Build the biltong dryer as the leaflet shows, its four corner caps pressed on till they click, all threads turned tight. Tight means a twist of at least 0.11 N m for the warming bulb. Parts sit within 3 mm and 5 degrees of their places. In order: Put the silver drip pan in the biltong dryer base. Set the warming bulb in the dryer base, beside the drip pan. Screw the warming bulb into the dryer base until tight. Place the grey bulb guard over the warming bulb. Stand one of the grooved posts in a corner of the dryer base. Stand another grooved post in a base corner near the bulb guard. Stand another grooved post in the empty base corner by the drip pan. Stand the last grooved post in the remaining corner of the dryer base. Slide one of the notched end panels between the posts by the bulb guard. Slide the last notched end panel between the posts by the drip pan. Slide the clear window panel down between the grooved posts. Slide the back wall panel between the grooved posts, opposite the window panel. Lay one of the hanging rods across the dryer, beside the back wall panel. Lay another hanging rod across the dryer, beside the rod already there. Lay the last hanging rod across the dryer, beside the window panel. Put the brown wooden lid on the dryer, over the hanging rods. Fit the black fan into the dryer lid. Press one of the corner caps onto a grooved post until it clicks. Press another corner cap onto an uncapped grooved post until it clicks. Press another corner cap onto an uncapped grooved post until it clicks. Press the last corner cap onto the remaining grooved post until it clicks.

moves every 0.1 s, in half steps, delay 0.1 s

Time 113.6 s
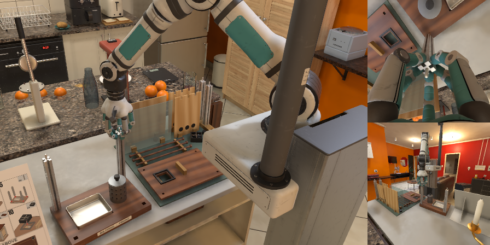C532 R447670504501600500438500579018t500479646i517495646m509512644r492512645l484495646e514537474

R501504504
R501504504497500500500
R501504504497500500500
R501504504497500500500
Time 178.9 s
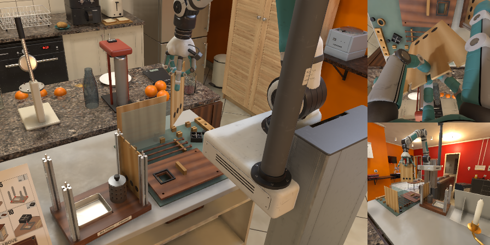C532 R496625534492600504405491530002t500491633i600467640m506507634r494507634l400468640e559510465

R452468407499476501500i495502503
R451470405497476500500i493502504
R449472407497476500500
R445472408499478501500
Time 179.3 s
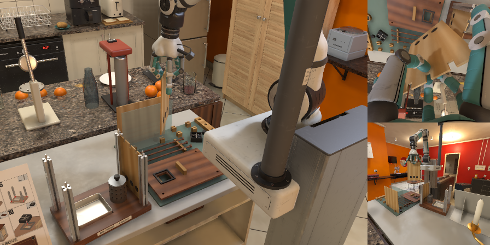C532 R485618514491600502401491512002t500491633i595469642m506507634r494507634l400468640e562508457

R444474409499478501500i497501501r511486483
R442474411499476501500
R439476411499476501500
R438478412499476501500i499500501m490484484
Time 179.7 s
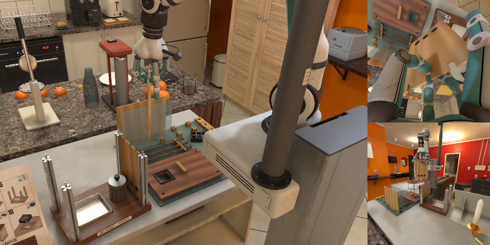C532 R473613494491600500401491495002t500491633i590471645m506507634r494507634l400468640e562508453

R435482415497476500500
R431484416497478500500
R428486419499478501500
R425488422499476501500
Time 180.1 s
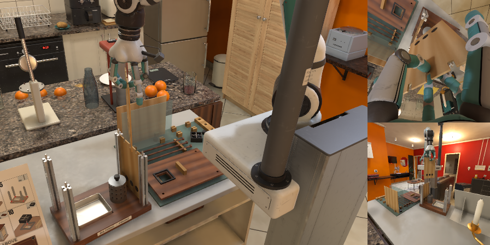C532 R458609475492600498403492478002t500491633i590471645m506507634r494507634l400468640e555509452

R422492428499476501500
R417498433499476501500
R412504440499476501500
R408510448499478501500
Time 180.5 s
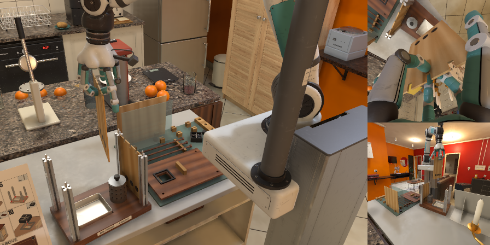C532 R440608459492600497408491461002t500491633i589471645m506507634r494507634l400468640e542513450

R405518459500478503500
R407524472500478503500
R417524484499480501500
R428524493499482501500
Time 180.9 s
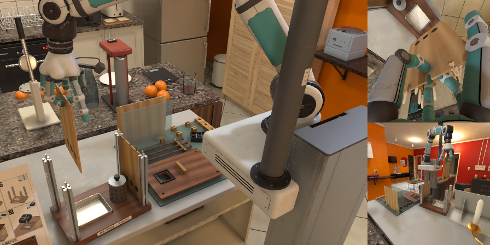C532 R419612450493600495416492446002t500491633i589471645m506507634r494507634l400468640e523523448

R453526496500488503500
R477524497500494503500
R496512499
R503502500
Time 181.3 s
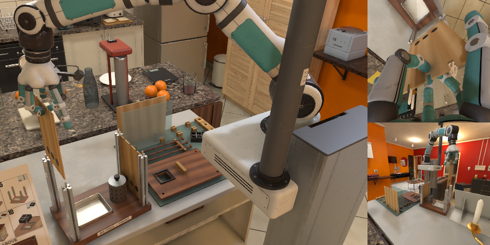C532 R407618449493600494422491438002t500491633i589471646m506507634r494507634l400468640e512533448

hold
hold
hold
hold
hold
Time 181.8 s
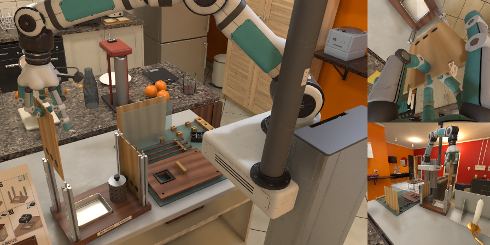C532 R407619449493600494422491438002t500491633i589471646m506507634r494507634l400468640e512533449

R507496499
hold
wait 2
R504500499
R504504499
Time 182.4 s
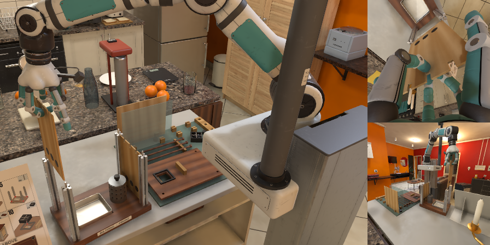C532 R408619449493600494422491438002t500491633i589471646m506507634r494507634l400468640e512533449

R506508497
R506508497
R507508499
R507508499
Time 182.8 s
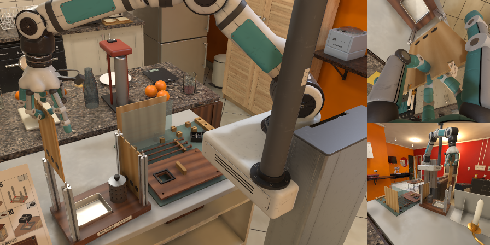C532 R408621448493600494422491438002t500491633i589471646m506507634r494507634l400468640e512533448

R504508499
R504508499
R503508500
R504508499
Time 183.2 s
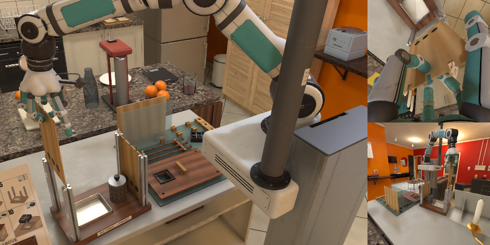C532 R408623448493600494422491438002t500491633i589471646m506507634r494507634l400468640e512533448

R504506499
R504506499
R503508500
R503506500t500515488i501500499m490483483r512486482
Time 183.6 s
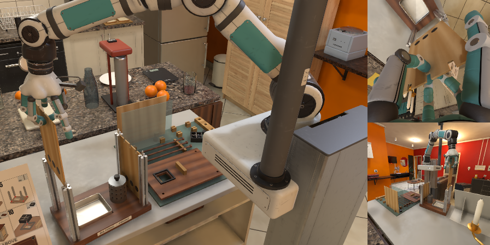C532 R408625448493600494422491438002t500491633i589471646m506507634r494507634l400468640e511534448

hold
R506498500
Ri499500500
hold
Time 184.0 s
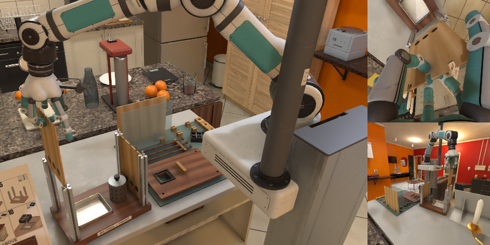C532 R408626448493600494422491438002t500491633i590471645m506507634r494507634l400468640e511534448

R504508499t500513490m492485485r510487484
R504530499t500511492m493486487r509489486
R504552499t500510493m493487488r509490487
R503564500t500509494m494487489r507491490
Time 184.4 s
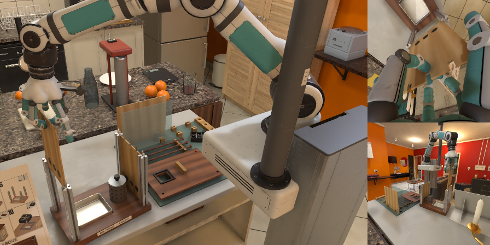C532 R408629448493600494422491438002t500491633i589471645m506507634r494507634l400468640e510535449

R503566500500500500500t500508495m494488490r507492491
R503568500
R504568499m495489490r506493491
R504566499r506493492
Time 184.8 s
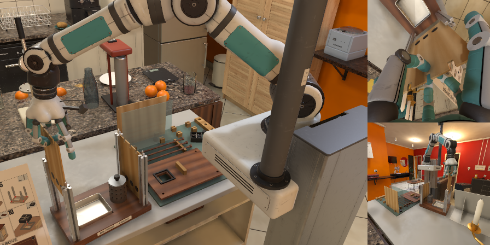C532 R408644448493600494422491438002t500491633i589471645m506507634r494507634l400468640e506540449

R504566499t500507495m495489491
R503566500500500500500
R503564500
R503558500
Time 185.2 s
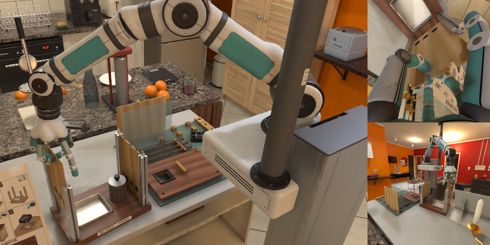C532 R408660448493600494422491438002t500491633i589471645m506507634r494507634l400468640e501546449

R506550500
R504540499
R504534499
R503532500
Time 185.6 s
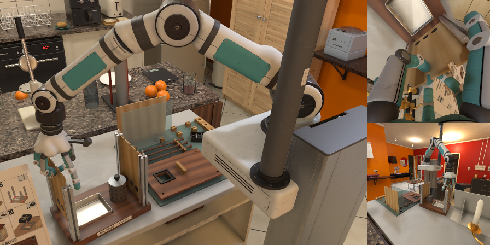C532 R408671448494600494422491438002t500491633i589471645m506507634r494507634l400468640e498552449

R503528500
R504520499
R504510499
hold
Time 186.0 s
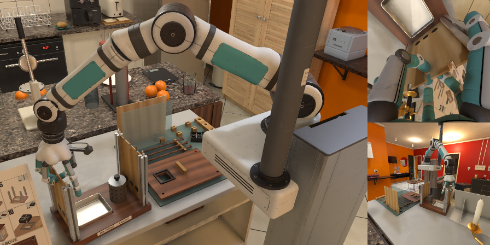C532 R408678448494600494422491438002t500491633i589471645m506507634r494507634l400468640e496556449

hold
R503500500t500504498m498494496r503497496
Rt500500499m500499500r500499500
Rt500499500m500501500r500501500
Rt500499500m500501500r500501500
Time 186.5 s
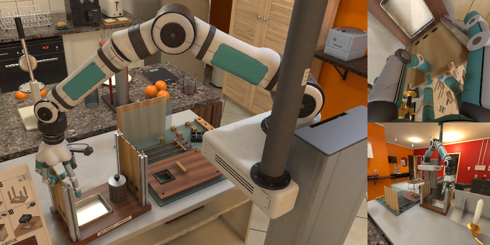C532 R408678448493600494422491438003t500490633i589471645m506507634r493507635l400468640e496556449

Rt500499500m500501499r500501499
Rt500498500m501501499r500501499
Rt500495499i502500499m503504499r498504499l499500499
Rt500492499i512496494m504506499r496506499l493498495
Rt500492499i516495491m504507499r495507499l490497492
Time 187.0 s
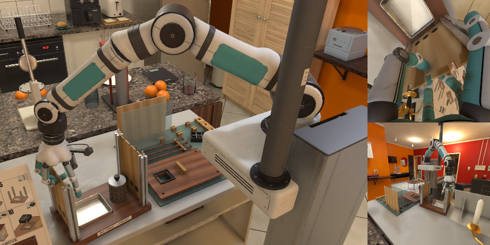C532 R408679449493600494422491438008t500487633i589471645m508509634r492509634l400468640e496556449

Rt500495500i515495490r497505499
Ri511496491l493498494
Ri509497492l495498496
Ri507498494
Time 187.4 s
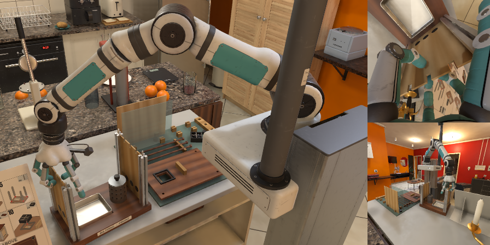C532 R408679449493600494422491438023t500480633i605465635m512515633r488515633l391465633e496556449

Ri504499497
Rl499500499
Rl498499498
hold
hold
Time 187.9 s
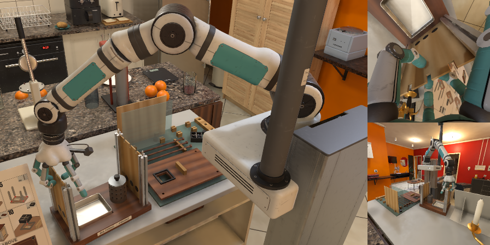C532 R408679449493600494422491438024t500480633i612463629m512516633r488516633l389464631e496556449

R504484499l499500499
R504460499
R506440506500504500500t500498500m501502500r499502500
R510438516500512500500
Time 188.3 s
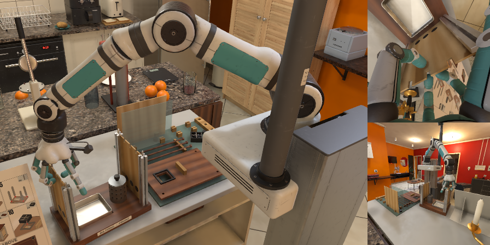C532 R408675448493600494422491438024t500480633i612463630m512516633r488516633l388464630e497554449

R517446531500520500500l498499498
R521460550500526500500
R531472571500532500500
R538480589500536500500l499500499
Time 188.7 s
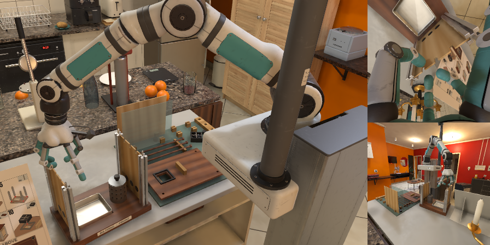C532 R410664455492600495414491449028t500478633i612463630m513518633r487518633l388463630e502546452

R542484599500540500500
R544488600500542500500
R544492600501542499500
R544494600501542499500
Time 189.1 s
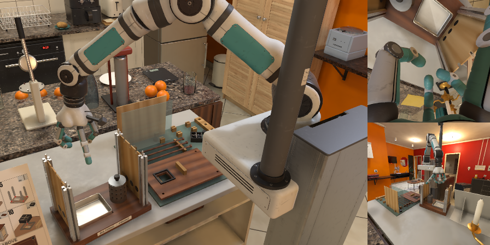C532 R418661476491600497403490476028t500478633i612463630m513518633r487518633l388464630e507540460

R546496600500542500500
R545496602500542500500
R545500602501542499500
R545500602501542499500
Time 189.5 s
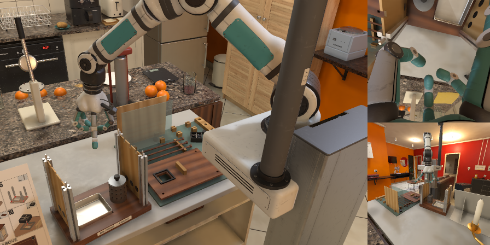C532 R427660498491600500401491508028t500478633i612463630m513518633r487518633l389464631e512538470

R546500600501540499500
R545500599500540500500
R545500599501542501500
R546500600503542500500
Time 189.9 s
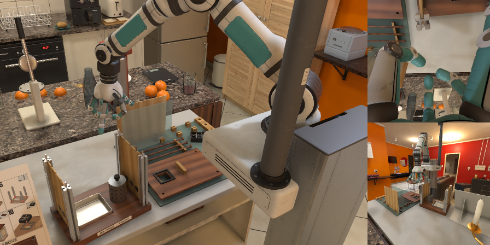C532 R437661520492600502408492538028t500478633i612463630m513518633r487518633l389464631e515539479

R546500600501542499500
R546502600501542499500
R549504598500542500500
R549502595501540501500
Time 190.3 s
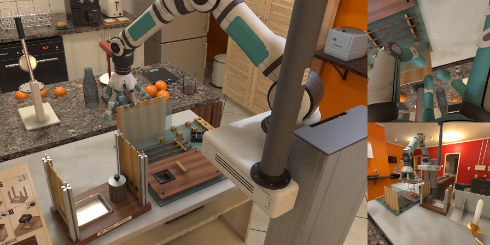C532 R446662542494600505424492565028t500478633i612463630m513518633r487518633l389464631e518542489

R548504579503534500500
R541502558501526499500
R528502534500516500500
R514500514501508501500
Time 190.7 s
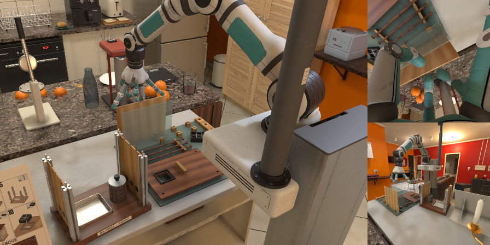C532 R456663560495600507443492582028t500478633i612463630m513518633r487518633l389464631e522545496

hold
hold
R517512509
R532526518
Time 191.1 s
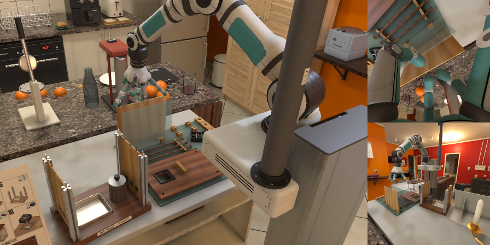C532 R457663562495600507447491584028t500478633i612463630m513518633r487518633l389464631e522546497

R541538524
R540542526
R534552520
R524554513
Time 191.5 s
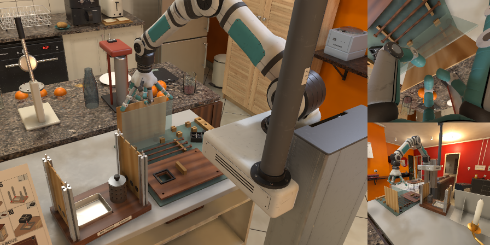C532 R464671566495600507447491584028t500478633i612463630m513518633r487518633l389464631e524549501

R514550506
R507540501t500502500m499499500r501499500
R504524501t500501500r500499500
R501506504t500504498i499501501m497496498r503496498l500500499
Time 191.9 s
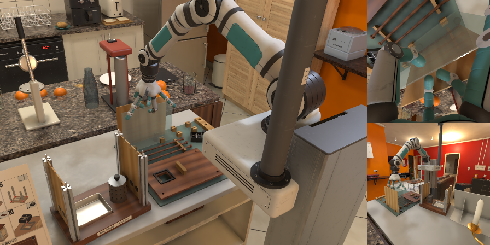C532 R467682568495600507446491584028t500478633i612463630m513518633r487518633l389464631e523555505

Rt500501500i501500499m499499500r501499500l499499498
Rt500502499i501500500m499499499r501499499l498499498
Rt500505497i496501503m497496497r503496497l499500499
Rt500502501i500499500m499498501r501498501l496499497
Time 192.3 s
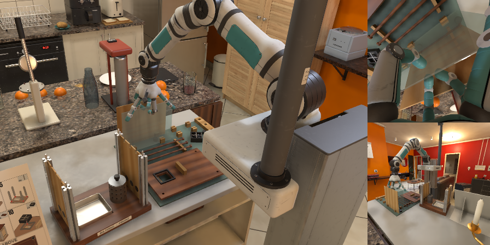C532 R467683569495600507446491584022t500481632i613464629m511515632r489515632l391464633e523556505

Rt500503501i500500499m498497501r502497501
Rt500502502m499498502
Rt500504501m497496501r503497501
Rt500504500m497496500r503496500
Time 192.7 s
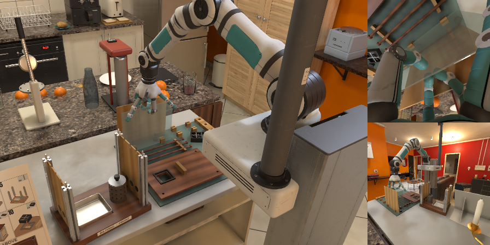C532 R467683569495600507446491584015t500485632i611464631m509512632r491513632l388464630e523556505

Rt500505500m497496500r503496500
Rt500505500m497495500r503495500
Rt500505500m496496500r503496500
Rt500499500m499499499r504495500
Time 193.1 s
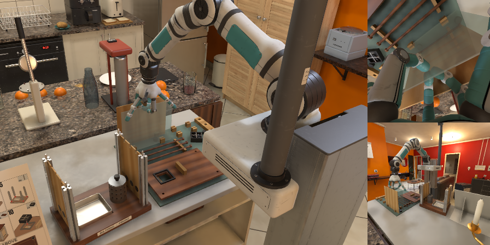C532 R467683569495600507446491584005t500490633i612464629m507508634r493509633l387463629e523556505

Rt500504496i500500501m496496495r504496495l501500501
Rt500511490i498501502m493492490r507492490l505502505
Rt500516485i495501504m489488486r510489485l506502505
Rt500516486i494502505r510488486l506502505
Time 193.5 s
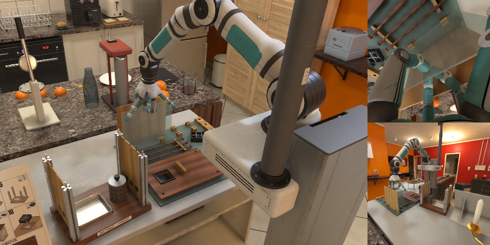C532 R467683569495600507446491584003t500491632i613464629m506507633r494507633l388464630e523556505

Ri494502505m490487486l506502505
Rt500515487i494502505l506502505
Ri494502505l506502505
Ri494502504l506502504
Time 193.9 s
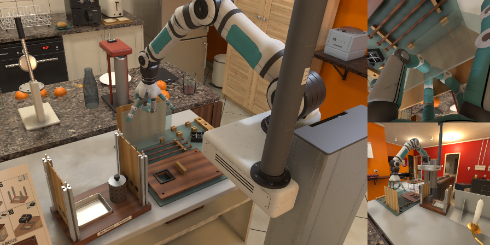C532 R467683569495600508446491584002t500491632i605466635m506507633r494507633l396466637e523556505

Ri494502504l503501502
Ri494502504
Ri493502504l503501501
Ri493502504
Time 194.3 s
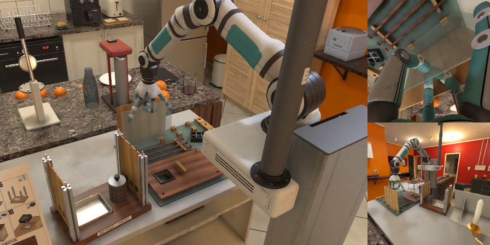C532 R467683569495600508446491584002t500491632i598468640m506507633r494507633l401468640e523556505

Ri493502504l503501502
Rl505502503
hold
Rl503501501
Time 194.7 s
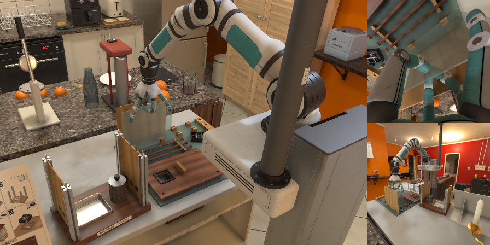C532 R467683569495600508446491584002t500491632i591470645m506507633r494507633l405469643e523556505

Rl502500501
hold
Rl503501501
R501492499l501501500
R501470499
R503446497m491486486l501500500
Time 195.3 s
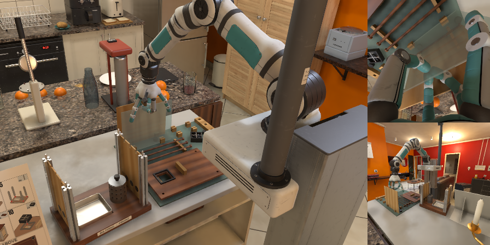C532 R467683569495600507446491584002t500491632i590471645m506507633r494507633l411471645e523555505

R501426490
R499416479
R493416456500498500500
R487424436
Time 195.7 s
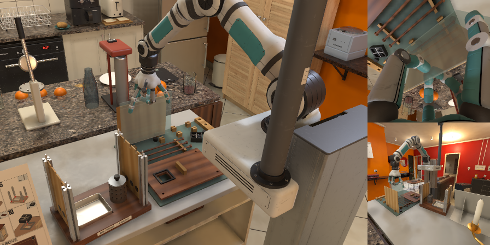C532 R466669567495600508446491584002t500491632i590471645m506507633r494507633l412471645e525546501

R483426426500498500500
R483424424500498500500
R483422424
R485422422499498499500
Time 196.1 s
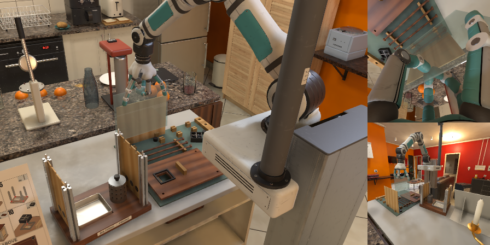C532 R462653552495599508445490583002t500491632i590471645m506507633r494507633l412471645e528534489

R483422424499496499500
R483420424
R482420425
R482420425499498501500
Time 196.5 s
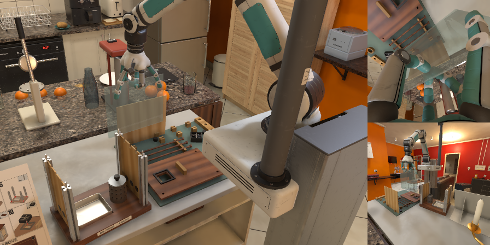C532 R458637535495600508444490582002t500491632i590471645m506507633r494507633l412471645e533524478

R482420425499496501500
R482420425
R482424422499498499500
R483430418499498499500
